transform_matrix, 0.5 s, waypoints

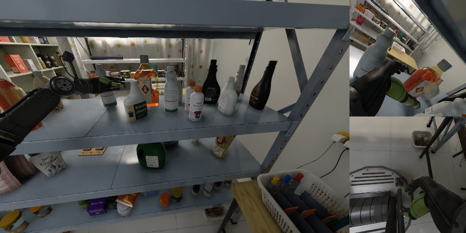R 62 -185 468, -30 48 -82, 74 -43 -52, 42, tips 14 18 124, 24 76 125, 6 76 125, -10 40 66, -21 39 60. L 703 170 1294, 27 -94 -22, -96 -27 0, 96, tips 15 9 124, 22 -103 125, 4 -102 125, -13 -103 122, -28 -102 103. Base. Head -7 30. Camera 111 -10 1436, 86 -11 -50, -12 -99 0
right matrix: 0.605 0.736 -0.304 0.062 0.765 -0.431 0.478 -0.185 0.221 -0.522 -0.824 0.468; gripper: 0.042; thumb: 0.014 0.018 0.124; index: 0.024 0.076 0.125; middle: 0.006 0.076 0.125; ring: -0.010 0.040 0.066; little: -0.021 0.039 0.060
left matrix: 0.060 -0.962 0.266 0.703 -0.216 -0.273 -0.937 0.170 0.974 -0.001 -0.225 1.294; gripper: 0.096; thumb: 0.015 0.009 0.124; index: 0.022 -0.103 0.125; middle: 0.004 -0.102 0.125; ring: -0.013 -0.103 0.122; little: -0.028 -0.102 0.103
base: 0.000 0.000 0.000
head: -0.121 0.519

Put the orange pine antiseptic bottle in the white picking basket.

right matrix: 0.604 0.737 -0.303 0.062 0.765 -0.431 0.479 -0.185 0.223 -0.521 -0.824 0.468
left matrix: 0.060 -0.959 0.275 0.741 -0.216 -0.282 -0.935 0.152 0.975 -0.003 -0.224 1.288; middle: 0.004 -0.103 0.125; ring: -0.012 -0.103 0.122
